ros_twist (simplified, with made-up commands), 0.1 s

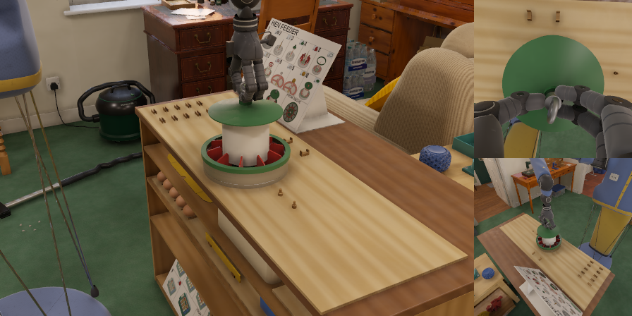R 642 -268 212, 0 0 -100, -1 -100 0, 11, tips 0 -21 158, 15 12 159, -15 13 159. Base. Camera 66 -1439 706, 38 81 -46, 90 -43 -1

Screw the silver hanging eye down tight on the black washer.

twist: {linear: {x: -0.005, y: 0.002, z: 0.005}, angular: {x: -0.02, y: -0.02, z: -1.83}}
gripper: {position: 0.000}
thumb: {thumb_x: 0.000, thumb_y: 0.000, thumb_z: 0.000}
index: {index_x: 0.000, index_y: 0.000, index_z: 0.000}
middle: {middle_x: 0.000, middle_y: 0.000, middle_z: 0.000}
cmd_vel: {linear: {x: 0.000, y: 0.000}, angular: {z: 0.00}}
